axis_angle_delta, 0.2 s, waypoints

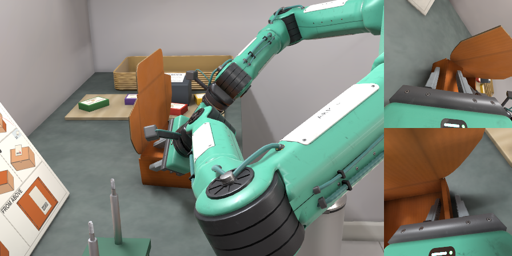R 609 -97 29, 64 7 -77, 10 -100 -1, 36. L 587 130 78, 72 -45 -53, 7 -71 70, 42. Base. Camera 194 1019 518, 31 -88 -36, -95 -32 -3

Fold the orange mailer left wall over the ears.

right position: 0.2 -0.1 -1.0; rotation: -0.01 -0.99 -0.12 1.5
left position: 0.3 -1.6 -1.2; rotation: 0.99 0.14 0.00 15.8; gripper: 4.2
base: 0.0 0.0 0.0
